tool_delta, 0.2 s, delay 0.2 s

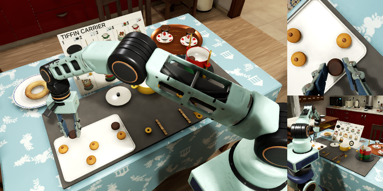R -304 764 465, -1 98 -22, -100 -1 1, 36. Base. Camera 829, -2 76 65, 100 2 0

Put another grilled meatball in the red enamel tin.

R489461417502500490497 B500500500
